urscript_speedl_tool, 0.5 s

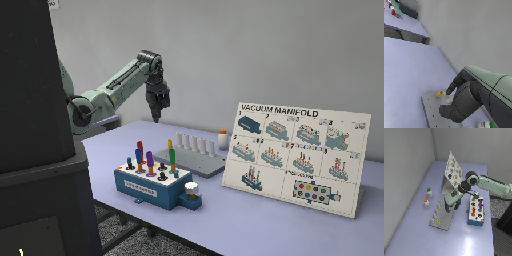R -158 337 1229, 0 100 5, 9 -5 99, 17, tips 19 31 148, 20 82 150, 8 52 90, -13 48 80. Base. Camera 545, -2 31 95, 100 6 0

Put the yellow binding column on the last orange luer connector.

speedl(in_tool([-0.036, 0.172, 0.100, -0.02, 0.00, 0.01]), a=5)
rq_move(217)
set_thumb([0.000, 0.000, 0.000])
set_index([0.000, 0.000, 0.000])
set_middle([0.000, 0.000, 0.000])
set_ring([0.000, 0.000, 0.000])
set_base([0.000, 0.000, 0.000])
